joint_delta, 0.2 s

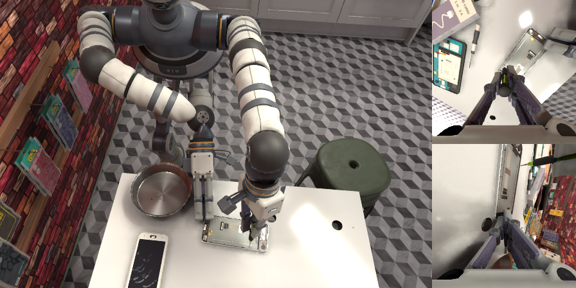R joints 138 -16 65 74 54 64 10, 579 156 23, 82 11 -56, 55 8 83, 0. L joints 150 1 -16 29 15 -81 113, 632 269 93, 17 2 -99, -84 -52 -15, 11. Torso joints 308. Camera 891 196 745, -59 -3 -81, -8 100 2

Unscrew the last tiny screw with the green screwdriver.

R497499499496503498496500 L492502501489500498499490
